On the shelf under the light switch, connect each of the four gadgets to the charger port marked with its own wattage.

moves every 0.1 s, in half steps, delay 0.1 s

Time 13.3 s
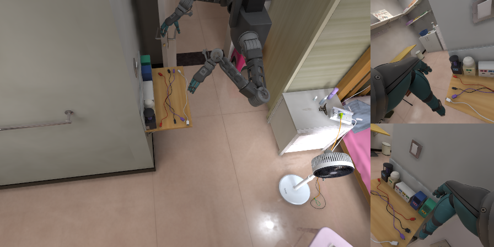C560 R480798599495599486409490460096t515488623i521606624m504606625r487607622e514789698 L521805495484599499565511575096t515512623i521394624m504394625r487393622e614803471

hold
Rm500498500
Ri498500500m500481499r500489501
Ri496500500m500456485r500458494
Ri495500500m502446462r502437467
Rm502461457r503451448
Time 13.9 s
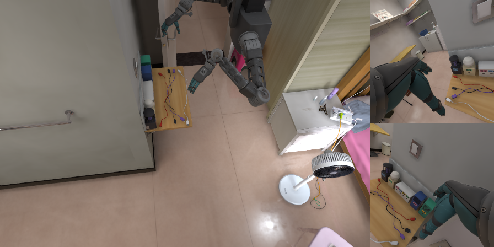C560 R480798599495599487409490460085t515488623i518605624m504570616r487575619e514789698 L521805495484599499565511575096t515512623i521394624m504394625r487393622e614803471

Ri498500500m502484470r502480459
Rr501497481
Rm500499494r500499493
Rm500500496r500500495
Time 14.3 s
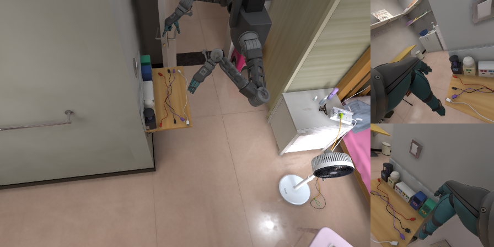C560 R480798599495599487409490460072t515488623i515605624m506544578r490540571e514789698 L521805495484599499565511575096t515512623i521394624m504394625r487393622e614803471

Rr500501496 B500501500
B500505499
B500511497
B500517495
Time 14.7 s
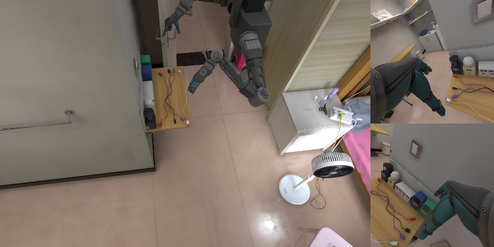C560 R480798598495599487409490460072t515488623i515606624m506544575r490540566e514789698 L521806494484599499565511575096t515512623i521394624m504394625r487393622e614803471

B500523494
B500529493
B500534491
B499539490
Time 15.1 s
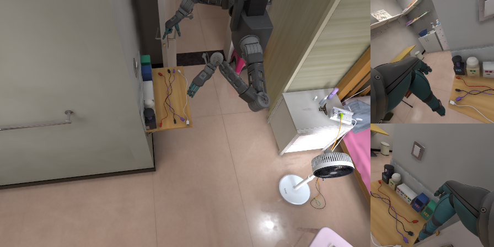C560 R481798591494599487408490462072t515488623i515606624m506544575r490540566e517789691 L520806486484599500566511574096t515512623i521394624m504394625r487393622e613803462

B499544489
B498549488
B498553486
B497557485
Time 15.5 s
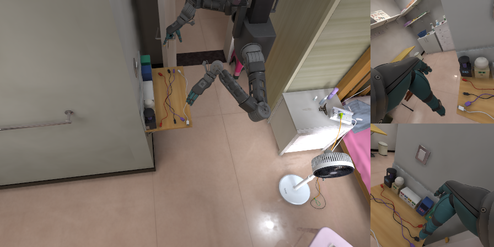C560 R483798577494599487407490465072t515488623i515606624m506544575r490540566e522789676 L519805471484599500569511572096t515512623i521394624m504394625r487393622e611803445

B497561484
B496564483
B495567483
B493570482
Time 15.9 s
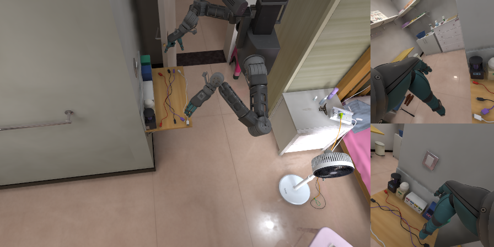C560 R486798558493599487405490469072t515488623i515606624m506544575r490540566e529789656 L517805450484599501572511568096t515512623i521394624m504394625r487393622e608803421

B492572481
B491574480
B490576480
B489577480
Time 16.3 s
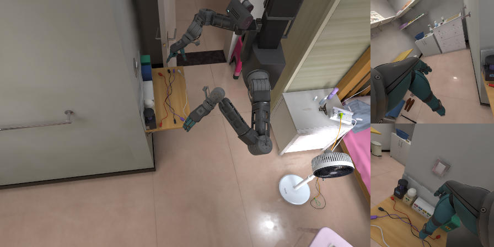C560 R491798535493599487404490475072t515488623i515606624m506544575r490540566e538789632 L516805426484599502576511564096t515512623i521394624m504394625r487393622e604803392

B488577480
B486576480
B485576480
B485575480
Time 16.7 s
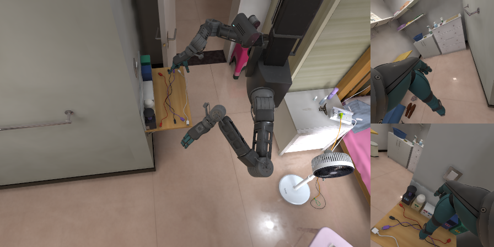C560 R496798511492599488403490480072t515488623i515606624m506544575r490540566e548789605 L514805401484599503579511560096t515512623i521394624m504394625r487393622e600803362

B484574480
B483572480
B482570480
B482568481
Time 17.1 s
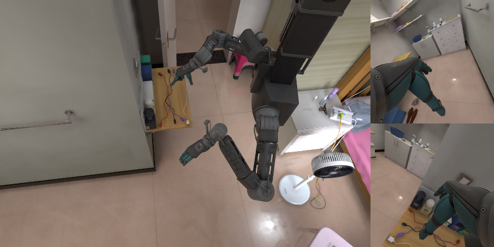C560 R501798488491599488402490486072t515488623i515606624m506544575r490540566e559789578 L513805377484599504583511555096t515512623i521394624m504394625r487393622e597803333

B482565482
B482561483
B482558483
B482554484
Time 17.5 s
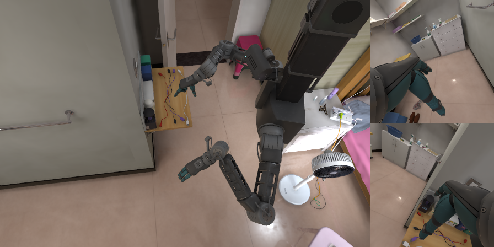C560 R506798467491599489401490491072t515488623i515606624m506544575r490540566e568789554 L512805356484599504585511551096t515512623i521394624m504394625r487393622e593803307

B483550486
B484546487
B485542488
B486537489
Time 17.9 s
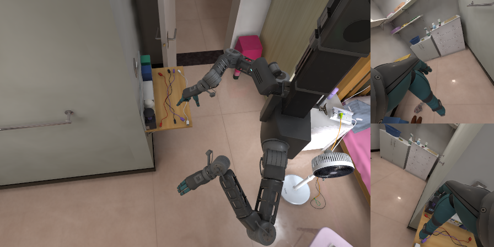C560 R510798451490599489401490495072t515488623i515606624m506544575r490540566e576789535 L512805339484599505587511548096t515512623i521394624m504394625r487393622e591803287

B488533490
B489528492
B491523493
B493518495
